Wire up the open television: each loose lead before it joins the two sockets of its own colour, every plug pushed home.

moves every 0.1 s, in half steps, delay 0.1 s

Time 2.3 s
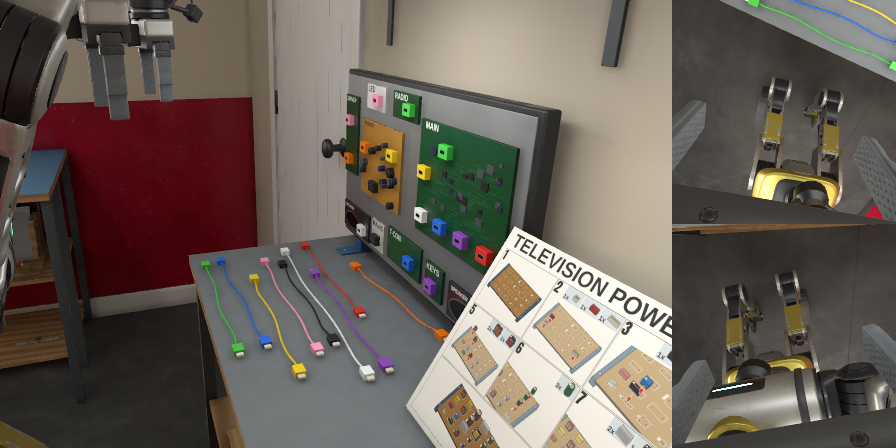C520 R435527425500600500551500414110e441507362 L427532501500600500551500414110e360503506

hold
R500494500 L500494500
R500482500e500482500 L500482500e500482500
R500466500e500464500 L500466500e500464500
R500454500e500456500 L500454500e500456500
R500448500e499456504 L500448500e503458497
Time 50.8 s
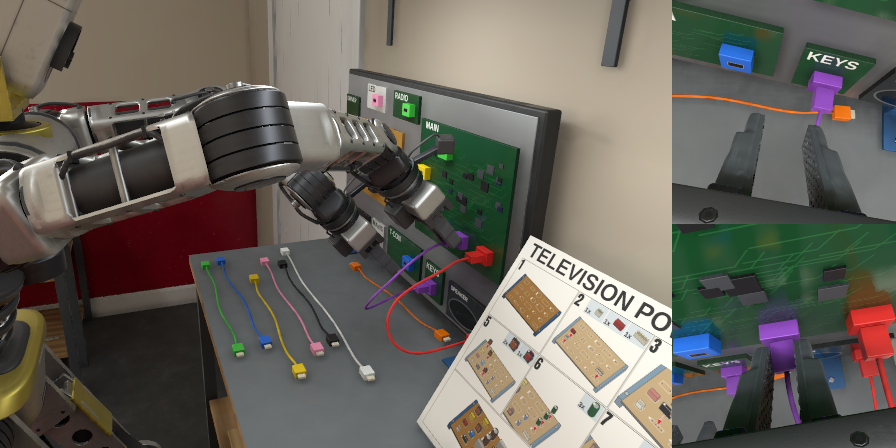C520 R553580451563573525540498408017e487525374 L533602474563574524535500406029e450540510

hold
R503500503
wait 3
R500500500500500500500
hold
hold
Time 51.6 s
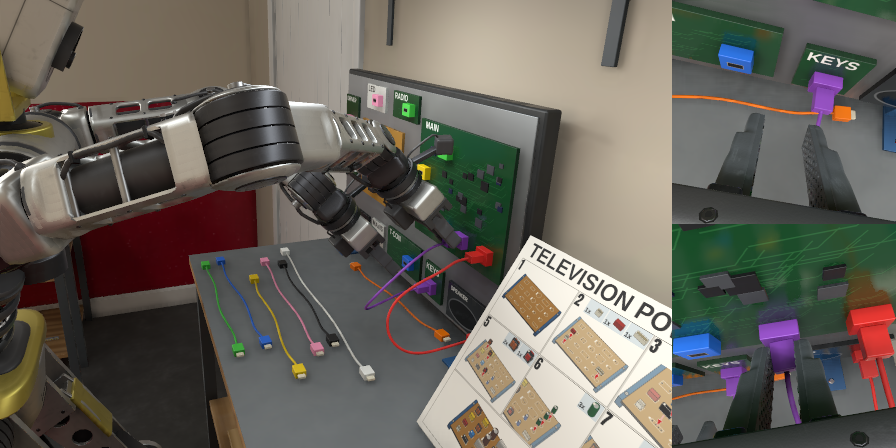C520 R553580451564573525540497408017e487524374 L533602474563574524535500406029e450540510

hold
R501500502500500500513
hold
hold
hold
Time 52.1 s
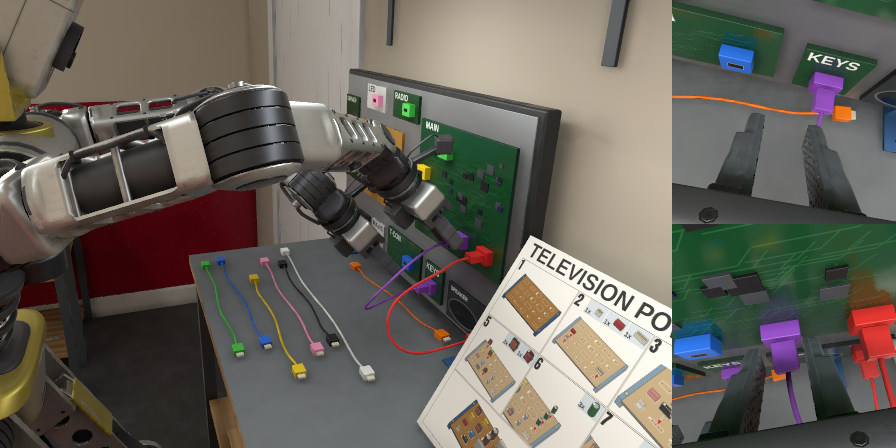C520 R553580451564573525539497408030e487524374 L533602474563574524535500406029e450540510

R499498498 L497500505500498500500
R495492497 L490500515500492500500
R486484495 L477500531502482499500
R475476490500502500500 L463500549502474499500
R463476485500508500500 L453500564500468500500
R450484482499518498500 L447500572500464500500
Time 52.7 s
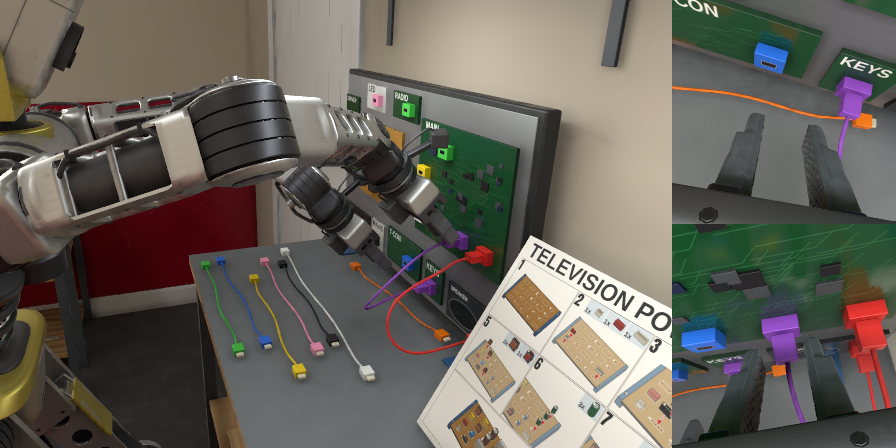C520 R551577450564573525539498408030e486522371 L528602481560573532546501411029e448539513

R439498481499526498500 L443500575502460499500
R433510481500532500500 L443500573502460499500
R429520484500538500500 L443500573502462499500
R427530490500540500500 L443500573502462499500
R427536497500538500500e502488555 L443500573502460501500
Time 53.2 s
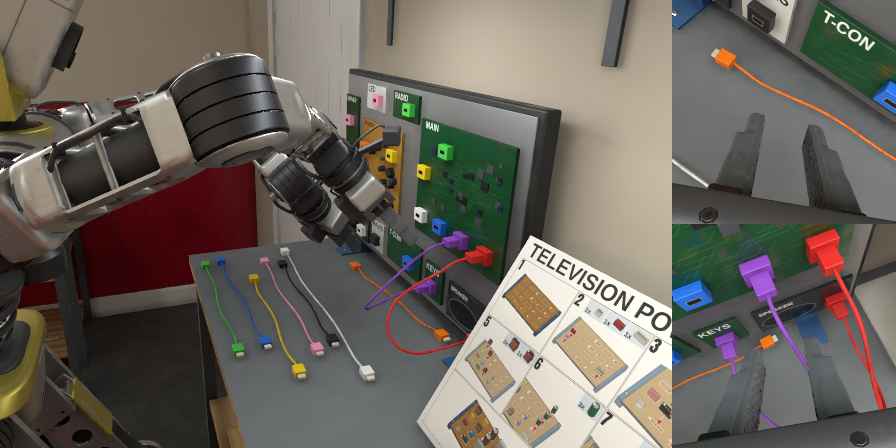C520 R534577445569572508515498401030e484517372 L513602500546573551573501432029e444536523

R430540500500538500500 L442500571502460501500
R432542502499540498500 L442500571502460499500
R433544505500540500500 L442500571500462500500
R434546509500538500500 L442500569500462500500
R435548511500538500500 L440500570502460499500
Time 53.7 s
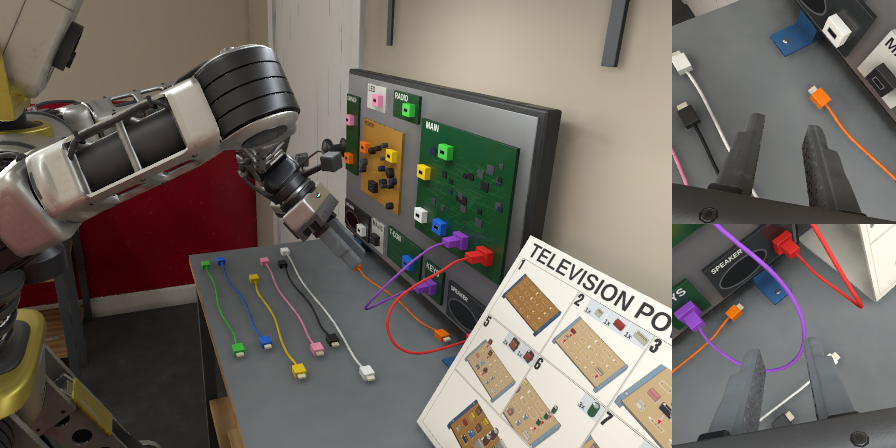C520 R515587445568571483479498402030e485517389 L498602520525572565593501463029e437536533

R437550513500540500500 L442500569502460499500
R438552515500540500500 L442500569502462499500
R438552517502538499500 L443500565502464499500
R441552518501538498500 L450500555500468500500
R441552520499538498500e481542569 L463500541500476500500
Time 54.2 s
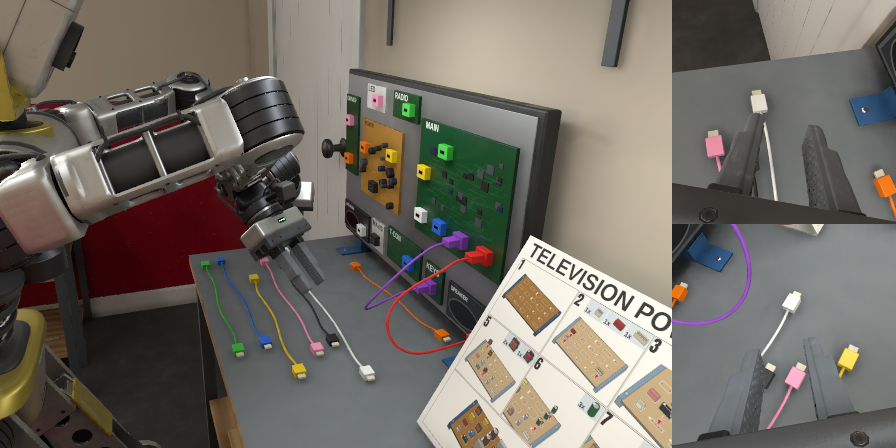C520 R498601448558571460445498416030e485527409 L482602539501571570600500498029e429536542

R441554520500538500500e473532569 L478500527502484501500
R444554521502538499500e471534564 L489500513
R446554523502538499500e477548552 L497500503500498500500
R450550522500534500500
R459542517500526500500
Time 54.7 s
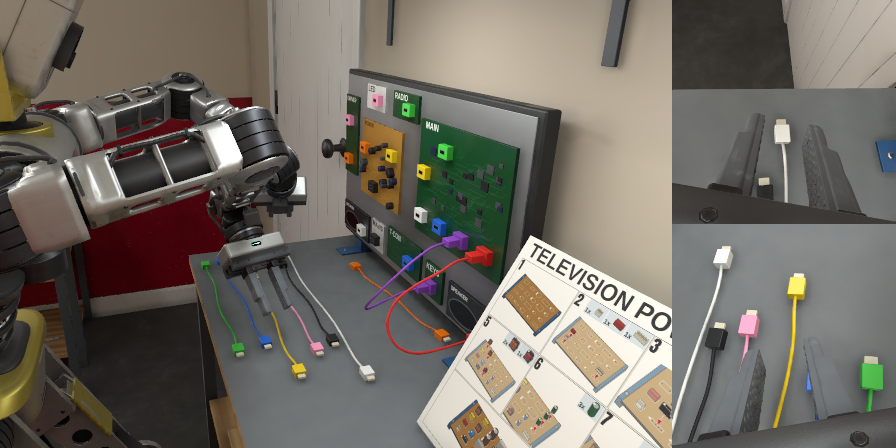C520 R482615454541571442419500442030e478539427 L476602545492571570599500511029e426537545

R472528512500518500500
R488514507502510499500
R495506503
hold
R500500500
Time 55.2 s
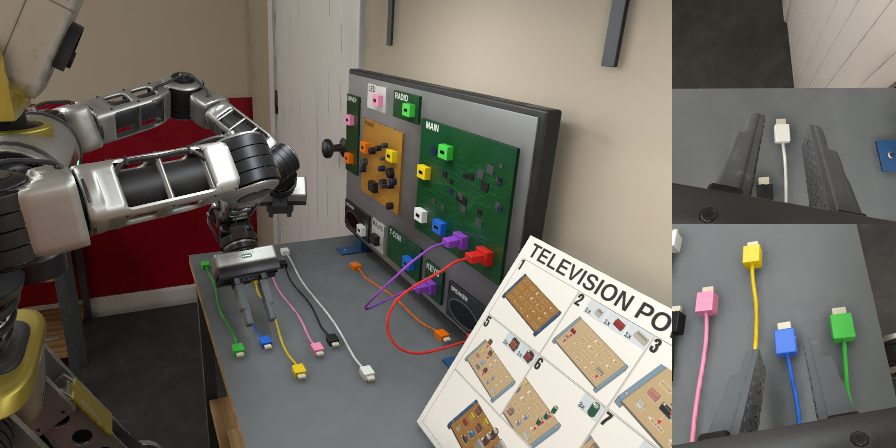C520 R476622457532571437411500455030e475546432 L476602545492571570599500511029e426537545

hold
hold
R508514485
R514528474500502500500
R512530476
R507522488
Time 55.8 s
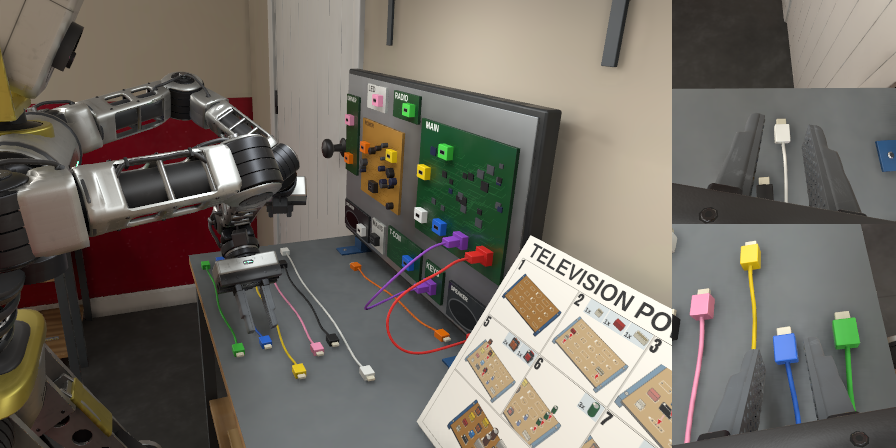C520 R477625454532571437411500455030e477547430 L476602545492571570599500511029e426537545

R503512495
R503504497
hold
R500500500
R498500501500500500470
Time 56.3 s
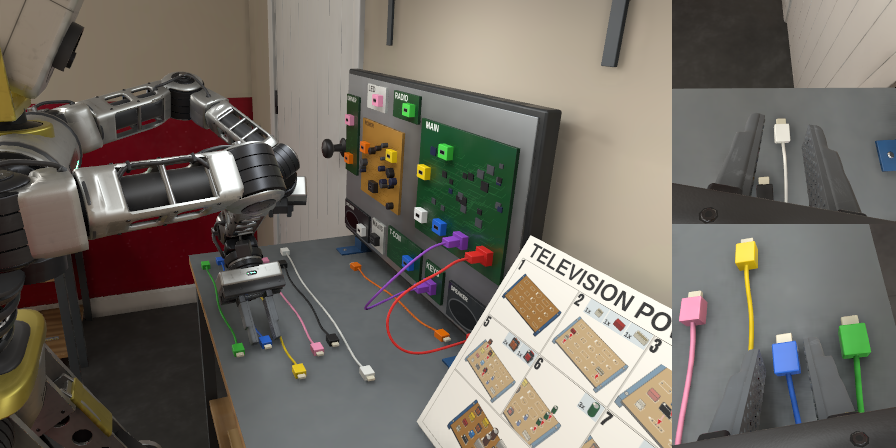C520 R478628452532571437411500455030e478549429 L476602545492571570599500511029e426537545

hold
R500500500
hold
R500498500
R500492500
R499484502500496500500
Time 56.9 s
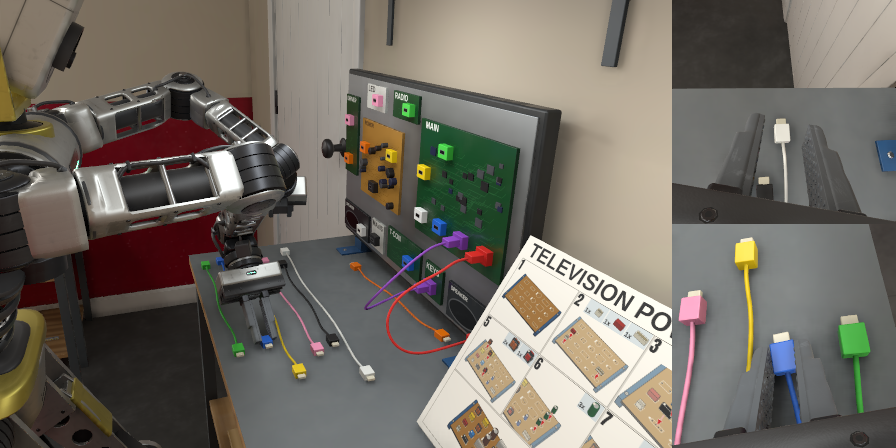C520 R478628452532571437411500455017e477549429 L476602545492571570599500511029e426537545

R499478504500490500500
R497476505500484500500
R500482506498474501500
R500490506498466501500
R500496506500464500500
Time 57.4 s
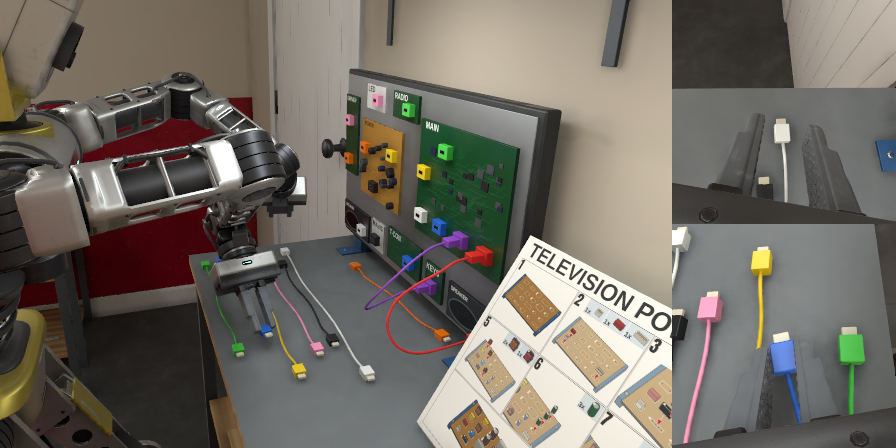C520 R478623454540571441417500444017e477544429 L476602545492571570599500511029e426537545

R500496506500462500500 L498502499
R498496507501462502500 L486508493
R498496507500462500500 L468520490
R498498507500462500500 L443534482
R498496509500462500500 L424546473
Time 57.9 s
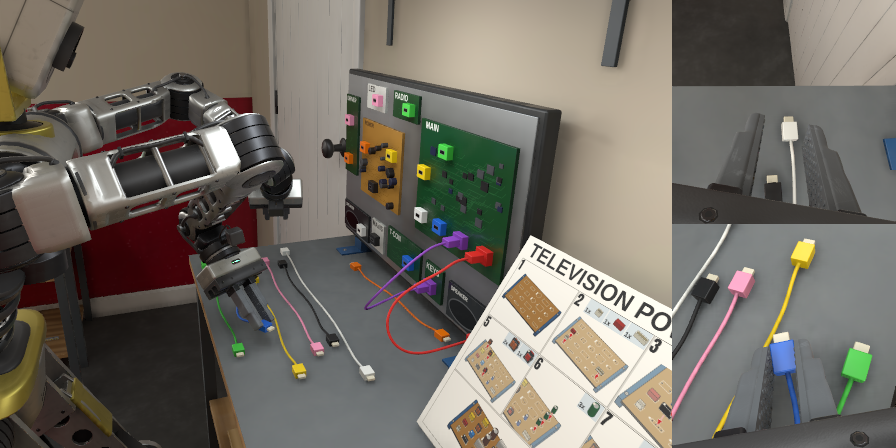C520 R478622455557571459442500419017e477539429 L473604544492571570599500511029e425537546

R498496507500462500500 L415552467
R498496507500462500500e510500485 L412554465
R496498509500462500500 L415550469e492526508
R496498509500462500500 L427544474e495524505
R496496507500462500500 L450530482e499518502
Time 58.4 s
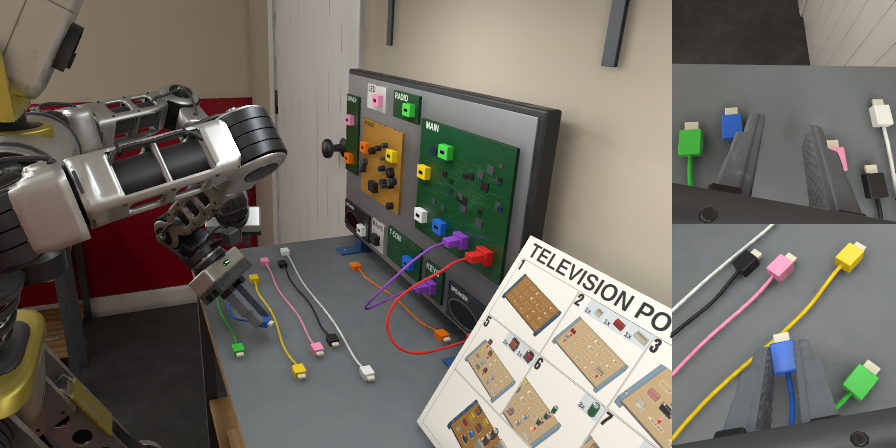C520 R477621458568571482474500403017e478537427 L451617535492571570599500511029e421544550

R494496508500464500500 L472518489
R496498507500472500500 L488508495
R497500505500482500500
R499498502500490500500
hold
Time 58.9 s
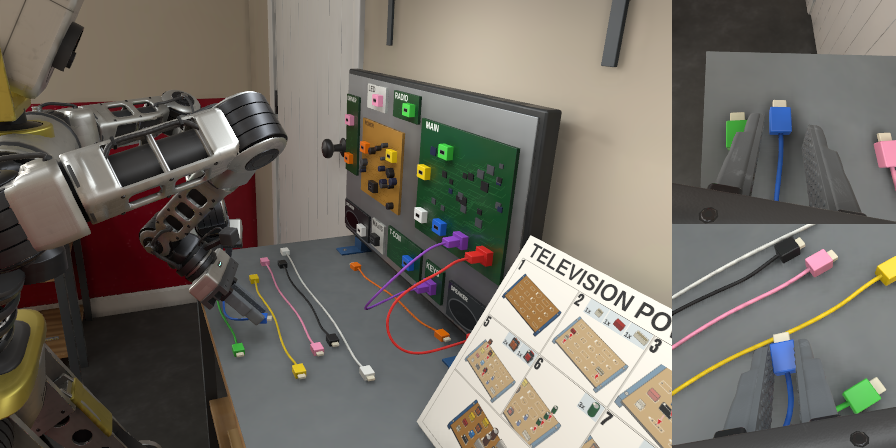C520 R476620460571570502503500400017e478533425 L443622533492571570599500511029e421547551

hold
hold
L498512509500488500500
L496522518500480500500
L496526518500484500500
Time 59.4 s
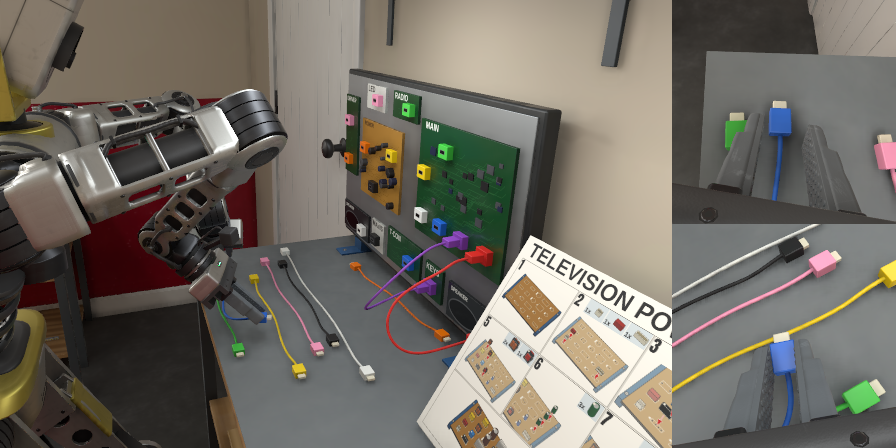C520 R476620459571571503505500400017e478532425 L443623533490571570599500514029e421548551

L497522513500492500500
L498516509500496500500
L498510507
L499504502
hold
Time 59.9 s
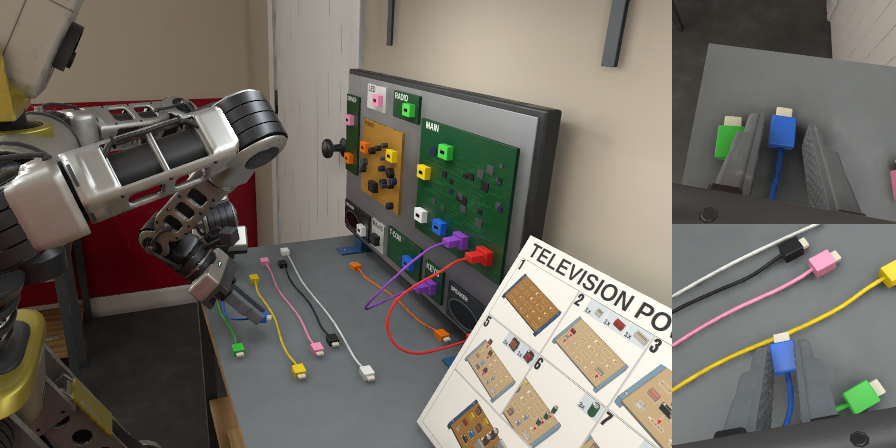C520 R476620459571571503504500400017e478532425 L442628537484571569597500523029e420551551

L502500499500500500470
L500500500
hold
hold
L500498500
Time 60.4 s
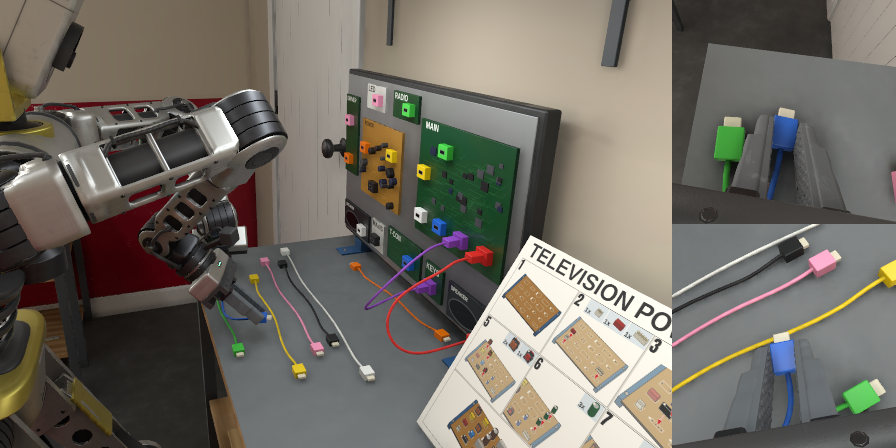C520 R476620460571571503504500400017e478532425 L442628537484571569597500523017e420551551

L503492495
R504498499 L506484490500502500500
R516488498500498500500 L520476480500508500500
R531476498500494500500 L536472472500516500500
R553460498500492500500 L557476466500524500500
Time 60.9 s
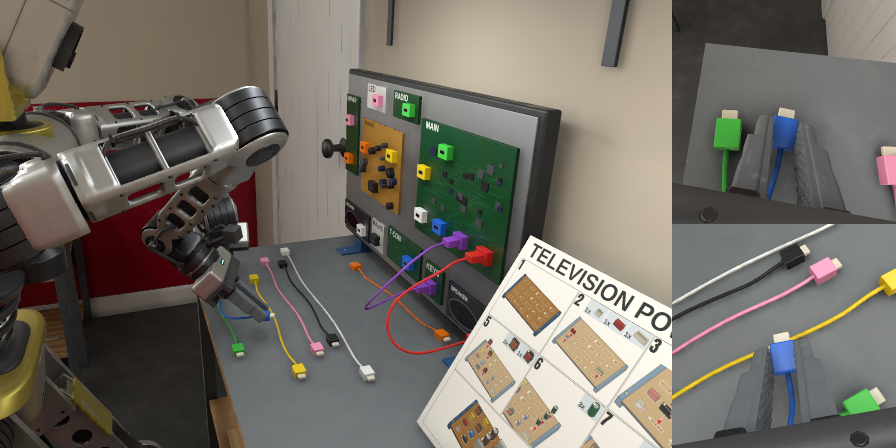C520 R478618459571571504506499400017e479531424 L445624534487571569598500519017e421549550

R573446495500490500500 L573484462500532500500
R585436494501488502500 L582488457500538500500
R588432495500488500500 L584488457499538498500
R590430495500488500500 L584488457499538498500
R590432495500488500500 L584488457500540500500
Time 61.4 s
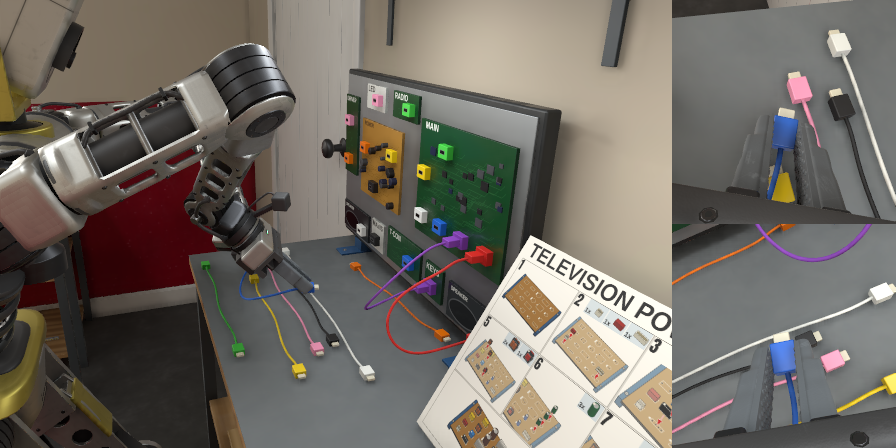C520 R499602458570571511516500401017e482518404 L466620523509571570599500487017e431546542

R589432493500488500500 L585488455500540500500
R588432495499488498500e501490425 L585488455500538500500
R588432495501488498500e506506428 L585486455499538498500
R590434495500488500500 L583488455498540499500
R586434496500488500500 L583488455500540500500
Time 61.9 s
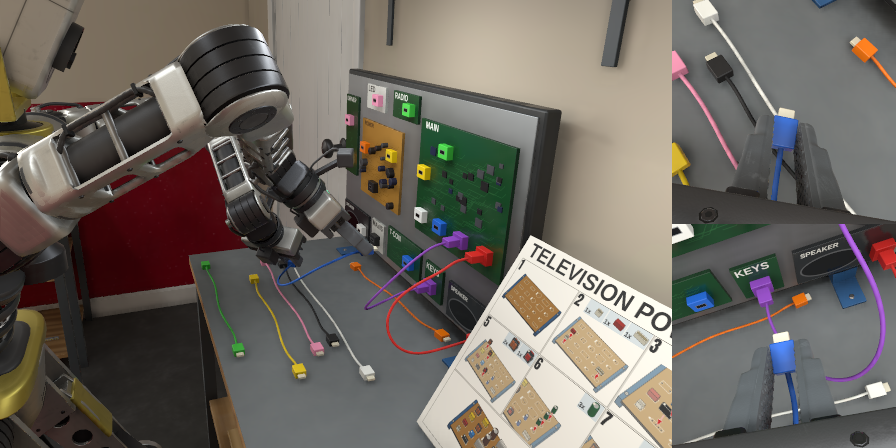C520 R523584456568571519527500404017e482513383 L489616511533571563588500453017e439543532

R578440496500488500500 L583488455500538500500
R561454494499490498500 L583488453500538500500
R541468497499494498500 L582488451499540498500
R519482501 L580488452498540499500
L581488454498538501500
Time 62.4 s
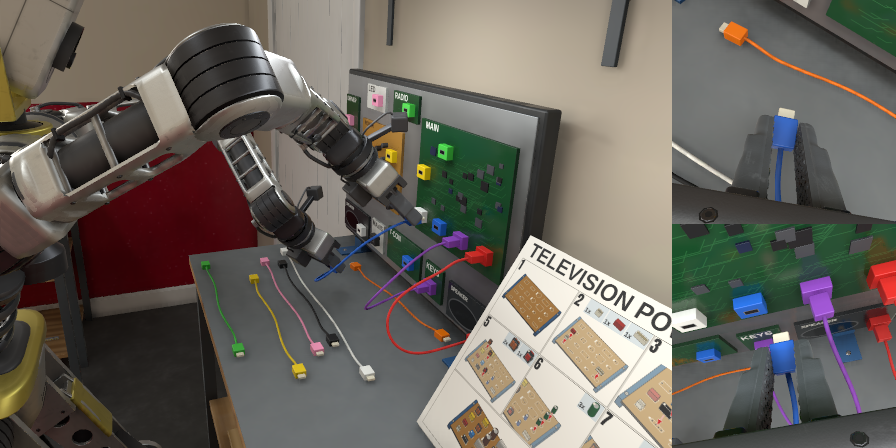C520 R539571456567571524534500406017e482512376 L511613498553571547565501424017e444541525

L578488452500538500500
L574488453499536498500
L561492463499530498500
L543494474498522501500
L523498486498512501500
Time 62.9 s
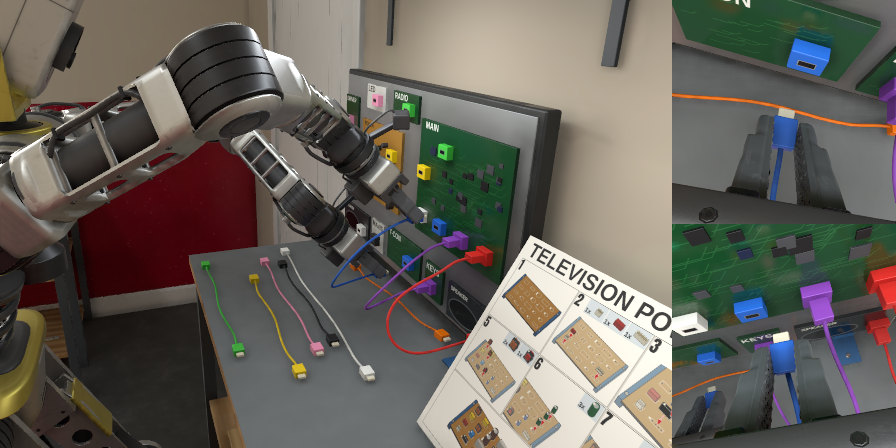C520 R539571456567571524534499406017e482512376 L530610487565571528539501408017e447542518

L509500494
L502500499500502500500
hold
hold
hold
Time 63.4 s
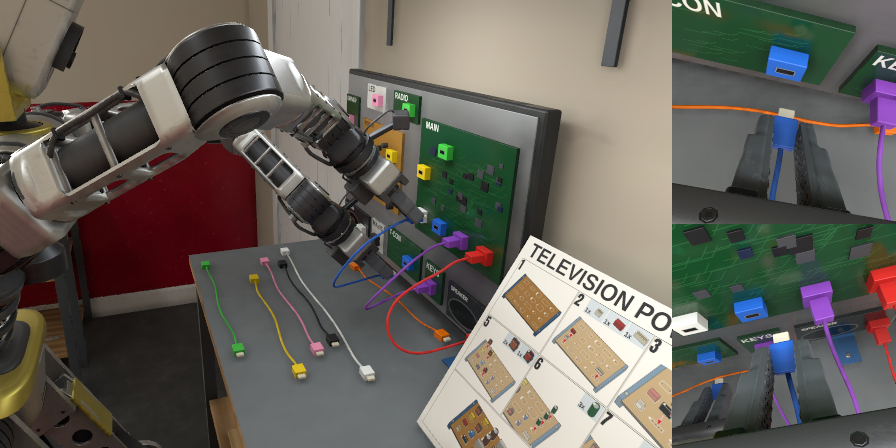C520 R539571456567571524534499406017e482512376 L532610485566571525535500406017e448543517

L508494508
L516486514499500498500
L517484516
L514488515
L515494508
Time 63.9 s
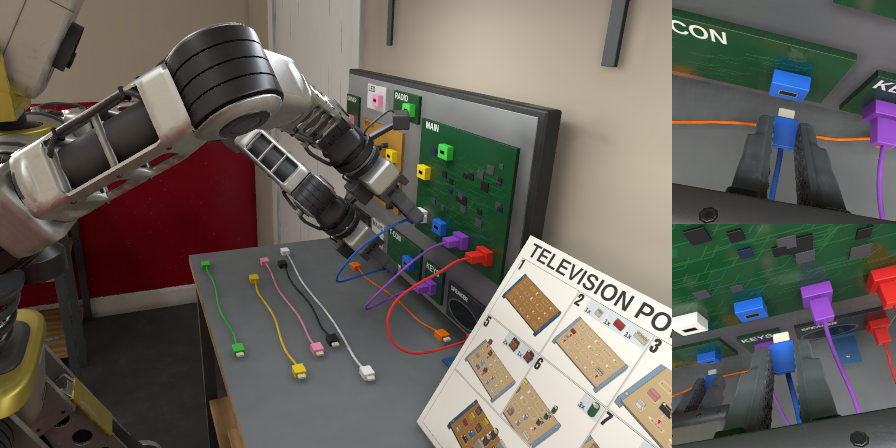C520 R539571456567571524534499406017e482512376 L535608488567571525535500406017e447542518

L512498507
L509500504
L510500506
L512500507
L513500509
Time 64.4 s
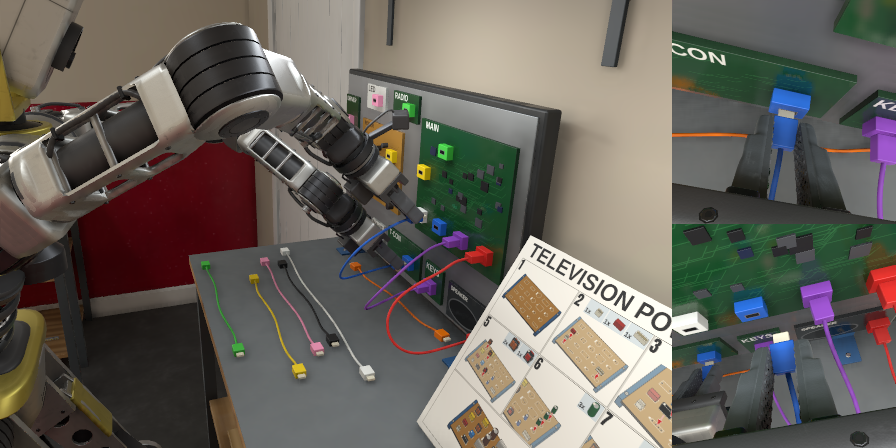C520 R539571456567570524534499406017e482512376 L538607490566571524535500406017e448543517

L518500512
L520500513
L520500513
L513500511
L511500510
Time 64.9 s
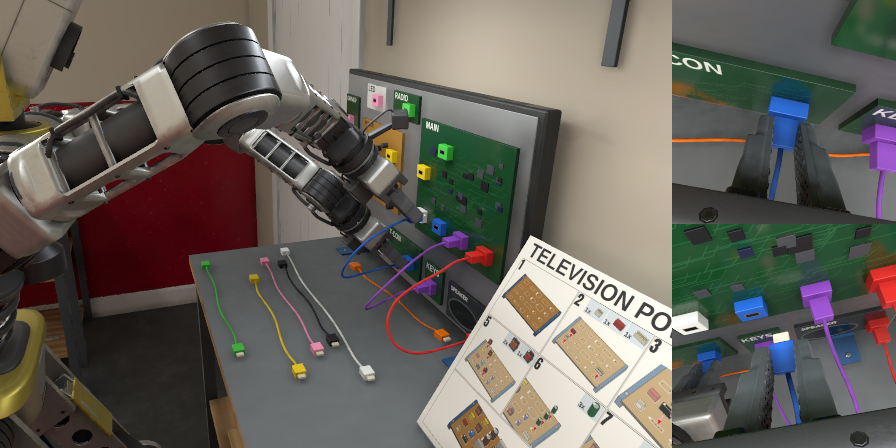C520 R539571455567570524534499406017e482512376 L539607490566571524535500406017e448543516

L508500506501498496500
L505500505
L503500503
L502500501
hold
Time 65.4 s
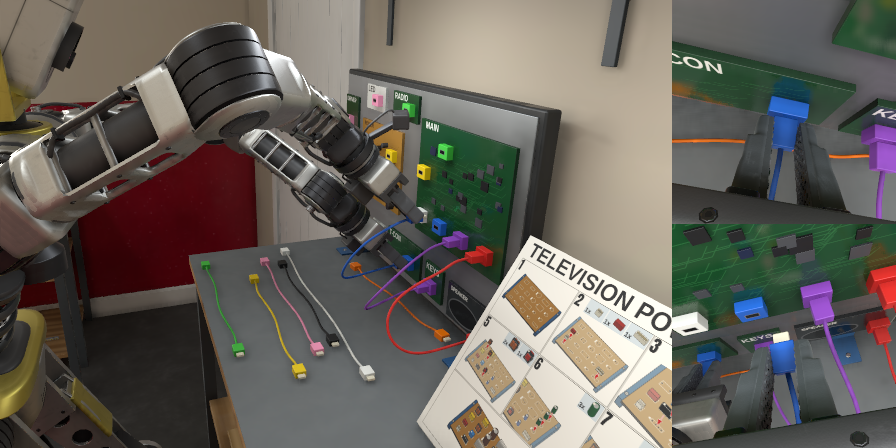C520 R539571456567571524534499406017e482512376 L539607490567570524535499406017e448543516

hold
L502500501500500500513
hold
hold
hold
R501504502 L498496499
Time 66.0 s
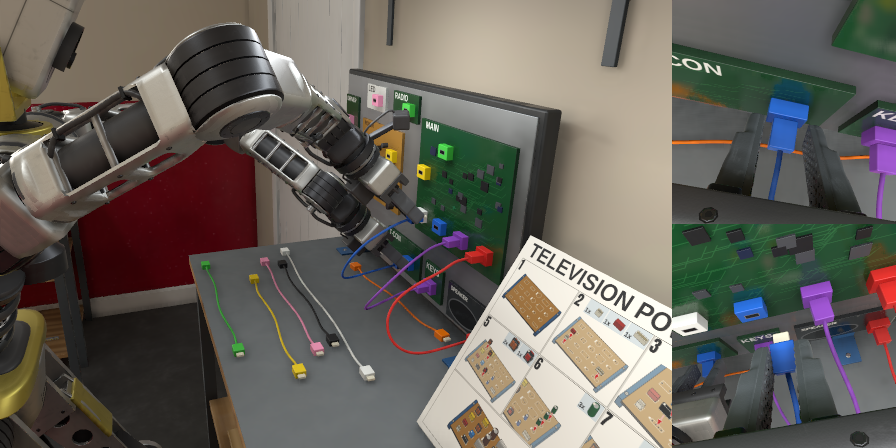C520 R539571456567571524534499406017e482512376 L540607490567570524535499406030e448543516

R501512510 L491490498
R501524520 L481482499
R501534529 L470474498
R501538533 L457474503
R501538533 L448480516
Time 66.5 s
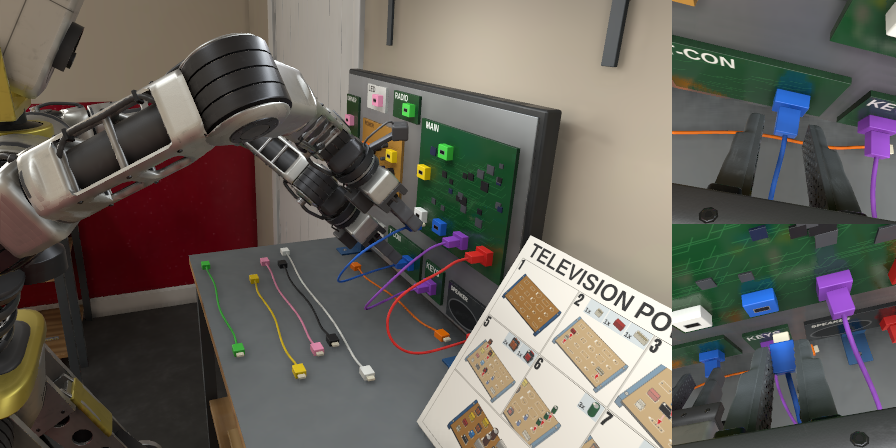C520 R540577460567571524534499406017e483514381 L535602490567570524535499406030e446540519

R500528525 L452490523
R500518515 L466498521
R502508506 L481500513e489488513
L491500505
hold
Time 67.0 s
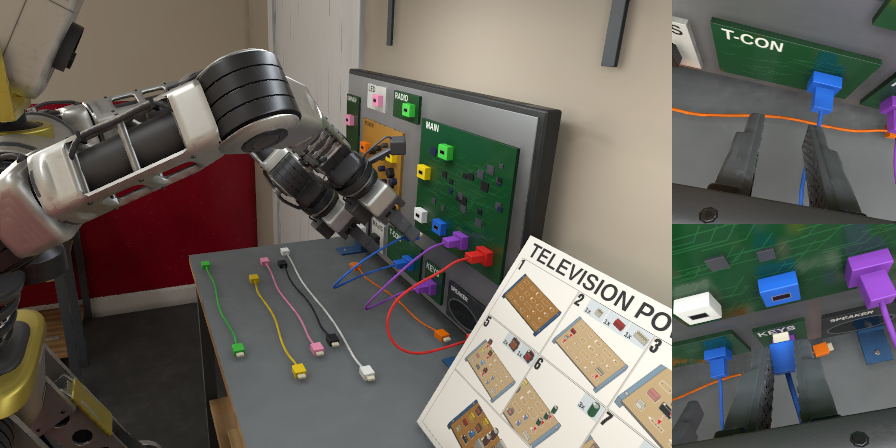C520 R540583465567571524534499406017e485518387 L525600494567570524535499406030e441535527

hold
hold
R508492500499498504500
R518486499498498509500
R525484500497500511500
R521488501496500509500
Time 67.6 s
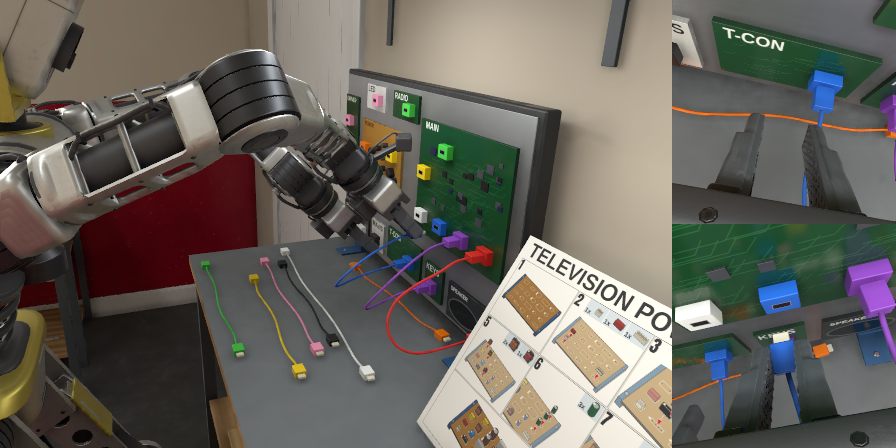C520 R542581465564573524535500406017e485518387 L525600494567570524535499406030e441534527

R515492502
R511498503
R511500503
R511500503
R513500503
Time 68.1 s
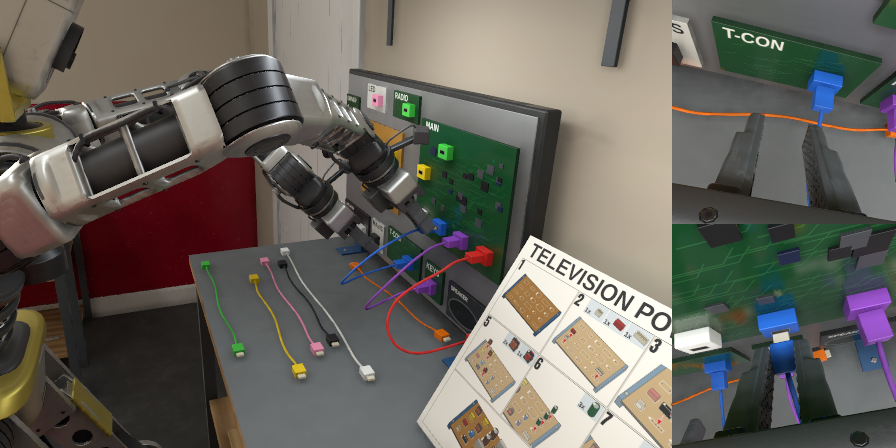C520 R546579466561576523535500406017e486519388 L525600494567570524535499406030e441534527

R515500502
R519500503
R522500505
R521500503
R515500502 L502502501
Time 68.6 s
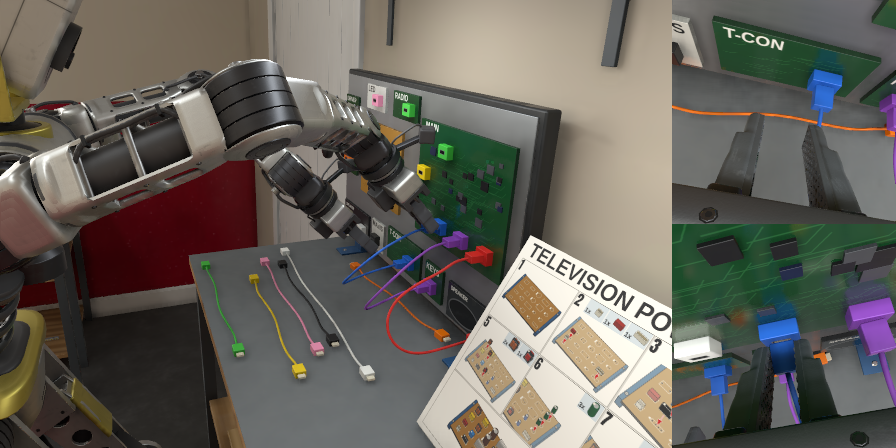C520 R548579466560577523535500407017e486521390 L525600494567570524535499406030e441534527

R511500501
R506500500e498492501
R504500501e498494501
R502500501501500498500e498496501
hold
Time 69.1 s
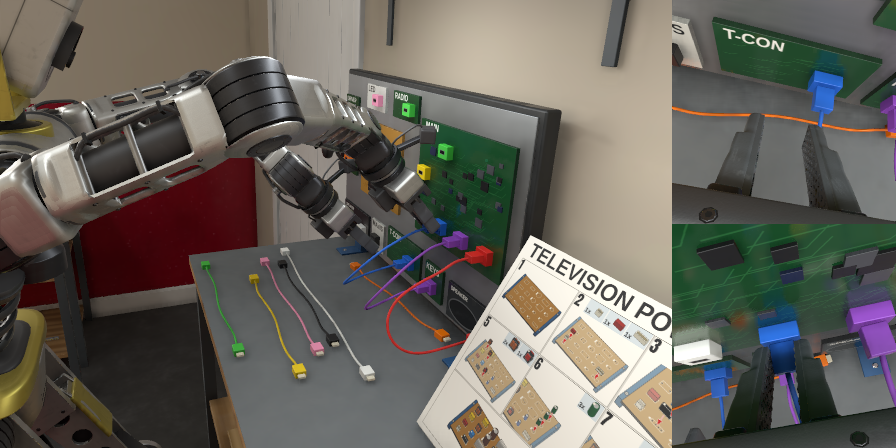C520 R548579466561576523535500406017e486520390 L525600494567570524535499406030e441534527

hold
R500500500500500500500
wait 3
R500500500500500500513
hold
hold
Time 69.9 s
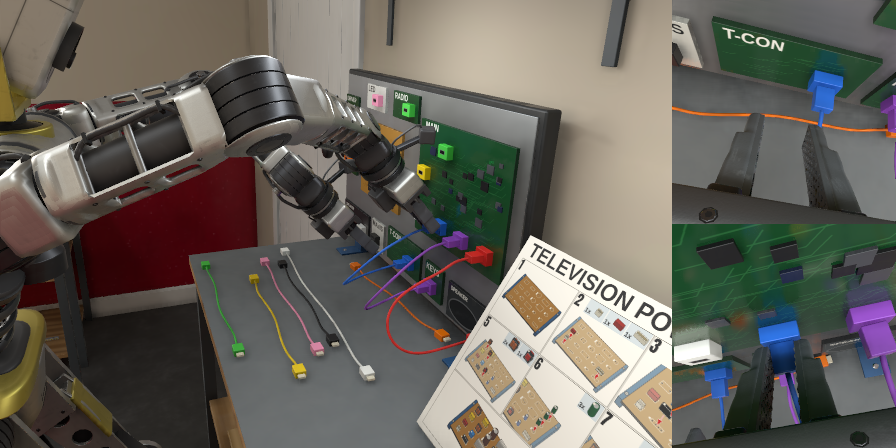C520 R548579466561576523535500406029e486520390 L525600494567570524535499406030e441534527

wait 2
R496494499 L496502507500494500500
R491488496 L492506517500488500500
R481480491500502500500 L485510531500478500500
R472476481500504500500 L481514544500470500500
R463482462500512500500 L478518551500466500500
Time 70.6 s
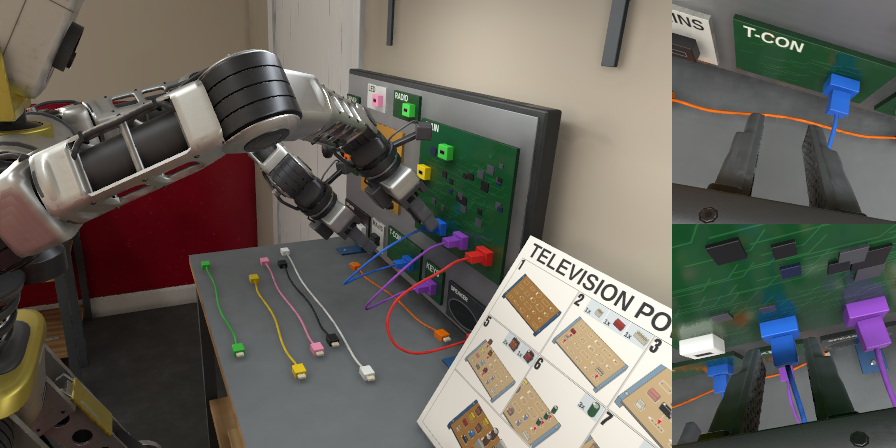C520 R546577465561576523535500406030e485518388 L523602498564570530543499410030e441535528

R456498445500522500500 L480520555500462500500
R452514428499530498500 L482522557500460500500
R449524416499536498500 L482522557501460502500
R447530411499538498500e497502459 L483526554501462502500
R449530408498540499500e500508461 L487526551500462500500
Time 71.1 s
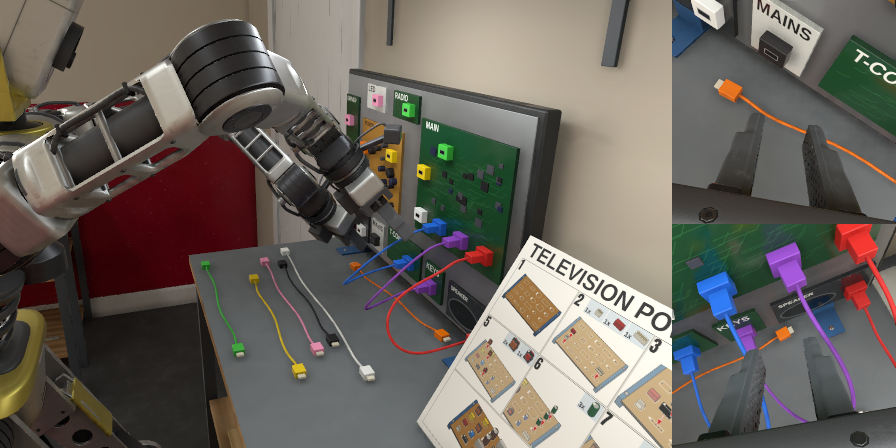C520 R534577449566575509514500401030e481511379 L518607512550571550572499430030e441538528

R451534408498540499500e501514465 L493528550500462500500
R451534410498540499500e505524464 L496530549502462499500
R451536408499540498500 L502534547500462500500
R452538407499540498500e505526465 L509534541500462500500
R457540408498540499500e509538463 L513532534500464500500
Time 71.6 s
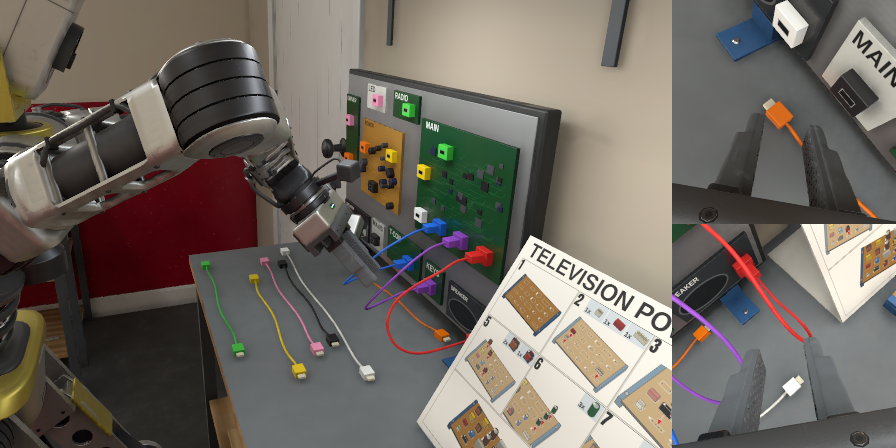C520 R520586425566573485478500402030e482516368 L516615526529571565592500460030e444546524

R461544407498540499500 L517530524500468500500
R469550409498538499500 L515522517500478500500
R480554416499538498500 L508512508500488500500
R500556432499538498500
R523556448498538499500 L502502501
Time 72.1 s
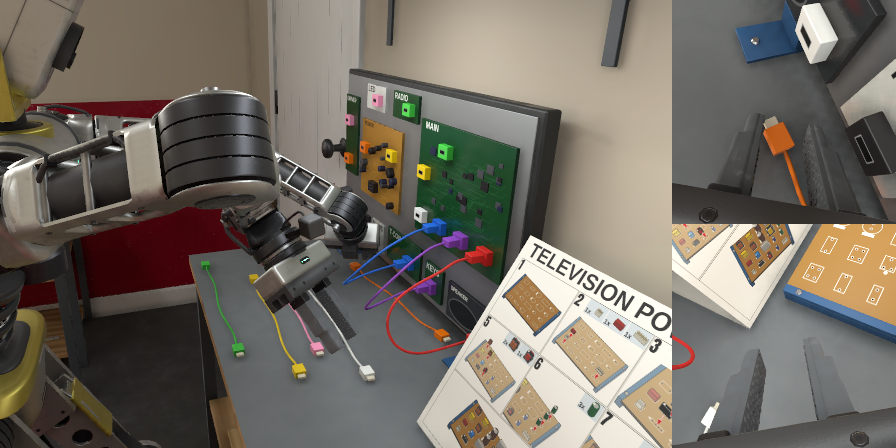C520 R511598401558572462445500416030e483525358 L520622532511571570599500484030e449556513

R534546472498530499500e516536512 L502500501502500499500
R533532491499520498500e515540508
R520516499500510500500 L500500500500500500500
R508504500500504500500
hold
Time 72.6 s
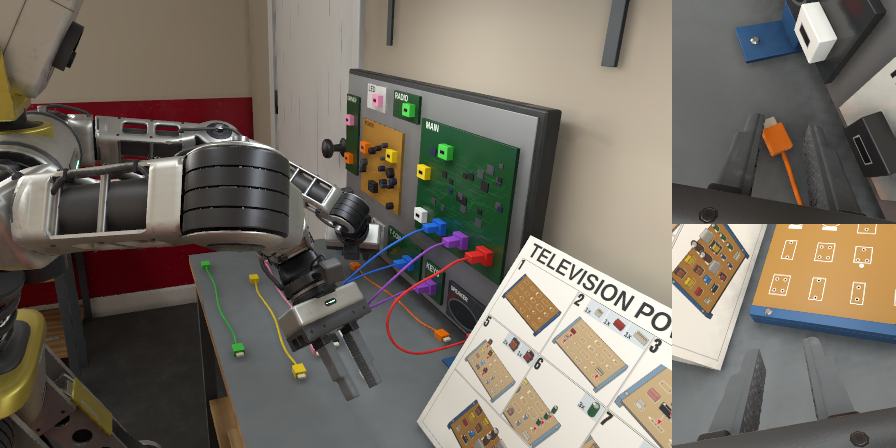C520 R518609393548571448427500432030e486534359 L520622532511570570599500485030e449557512

hold
L501516502500500500504
L499532504500502500500
L499530504
L501516504
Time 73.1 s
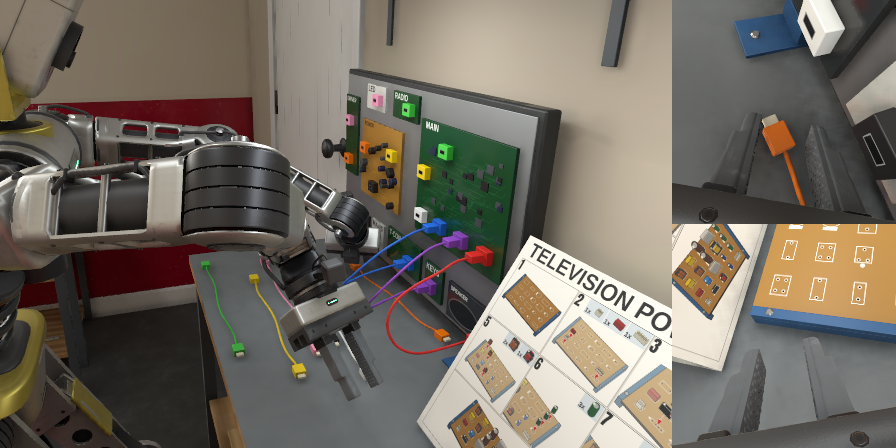C520 R518609394548571448426500432030e486534360 L520626533511571570599500484034e449559511

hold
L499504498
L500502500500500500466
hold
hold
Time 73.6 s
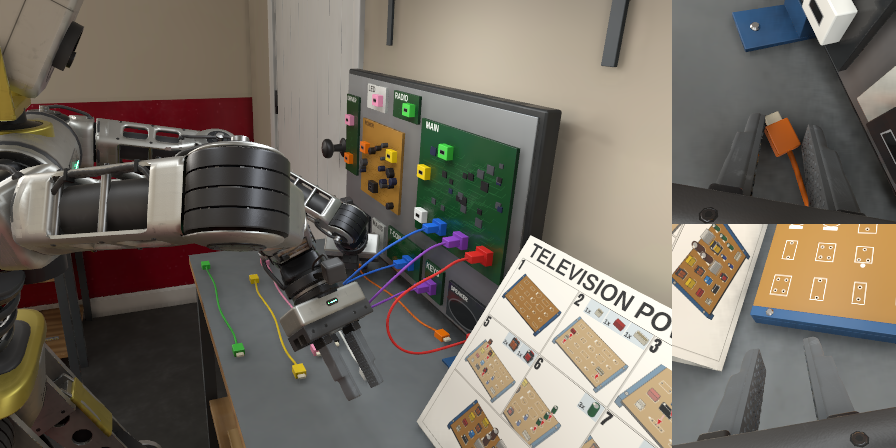C520 R518609394548571448426500432030e486534360 L520628533511571570599500484026e449561511

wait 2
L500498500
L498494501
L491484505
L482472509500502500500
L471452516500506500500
